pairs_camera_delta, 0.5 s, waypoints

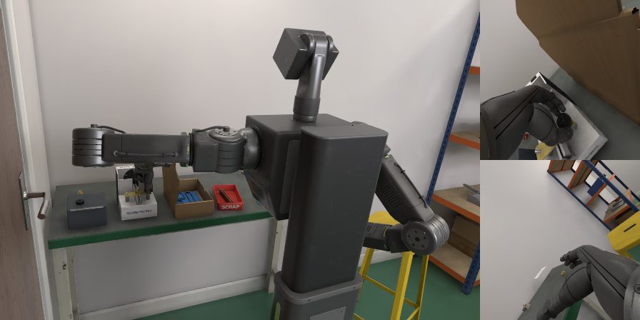R 282 137 1343, -64 -36 68, 77 -20 61, 81, tips 13 -10 103, 18 89 104, 3 90 105, -11 90 102, -24 88 86. L -331 103 1268, -8 94 34, 25 35 -90, 27, tips 13 -19 104, 20 -59 105, 6 -59 105, -8 -34 55, -18 -33 49. Base. Camera 653, 8 -94 -34

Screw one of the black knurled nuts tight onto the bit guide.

R: position x=+0 y=+0 z=+0 index index_x=+0 index_y=+0 index_z=+0 ring ring_x=+0 ring_y=+0 ring_z=+0 | L: position x=+0 y=+0 z=+0 rotation rx=-1.2 ry=+11.6 rz=+4.2 grip=-7 thumb thumb_x=+0 thumb_y=-6 thumb_z=+0 index index_x=+0 index_y=+4 index_z=+0 middle middle_x=+0 middle_y=+6 middle_z=+0 ring ring_x=+0 ring_y=+0 ring_z=+0 little little_x=+0 little_y=+0 little_z=+1 | base forward=+0 left=+0 turn_left=+0.0
